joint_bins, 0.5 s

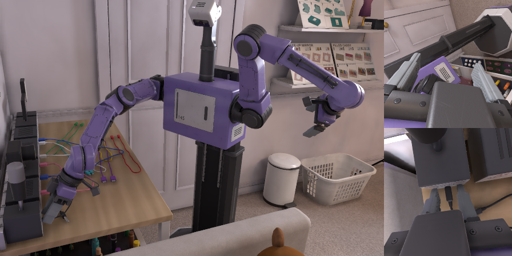R joints 97 -8 40 34 -56 -68 94, 741 -94 50, 47 -27 -84, -49 -87 0, 33. L joints 157 -6 -90 124 31 -119 63, 34 438 304, -48 -57 -67, 69 24 -69, 94. Torso joints 686. Base. Camera 1177 722 675, -77 -53 -36, -59 81 5

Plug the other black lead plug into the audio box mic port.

146 134 128 156 129 128 136 89 128 128 128 128 128 128 128 255 128 128 128 128
